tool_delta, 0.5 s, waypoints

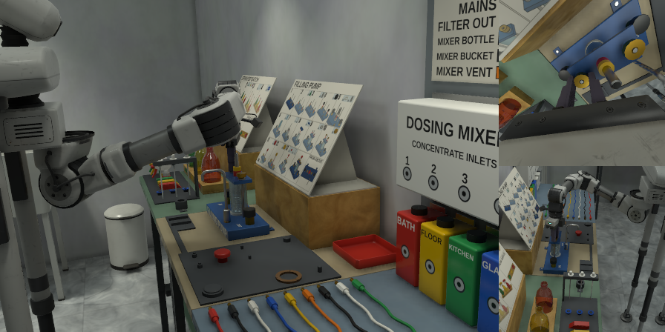R -67 326 1408, 0 100 0, -7 0 -100, 25. Base. Camera 485, -1 23 97, 100 5 0

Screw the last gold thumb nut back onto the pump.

R501500500500500636475 B500500500
